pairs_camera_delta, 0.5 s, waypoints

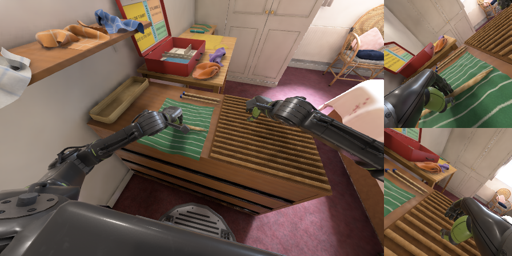R 253 -60 567, -12 40 91, 20 -89 42, 30, tips 15 24 124, 21 69 125, 4 69 125, -13 70 122, -27 72 109. L -63 -22 609, 9 41 91, -29 88 -37, 7, tips 16 -33 125, 21 -55 126, 4 -56 125, -12 -55 121, -28 -51 110. Base. Head 12 50. Camera 1174, 0 -64 -77

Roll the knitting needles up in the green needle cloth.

R: position x=+0 y=+0 z=+0 grip=+1 thumb thumb_x=+0 thumb_y=+0 thumb_z=+0 index index_x=+0 index_y=+0 index_z=+0 middle middle_x=+0 middle_y=-1 middle_z=+0 ring ring_x=+0 ring_y=+0 ring_z=+0 little little_x=+0 little_y=+0 little_z=+0 | L: position x=+1 y=+5 z=+4 grip=-7 thumb thumb_x=+1 thumb_y=-13 thumb_z=-4 index index_x=-1 index_y=+8 index_z=-3 middle middle_x=+0 middle_y=+4 middle_z=-2 ring ring_x=+0 ring_y=+1 ring_z=+0 little little_x=+0 little_y=+0 little_z=+0 | base forward=+0 left=+0 turn_left=+0.0 | head pan=-0.1 tilt=+0.0
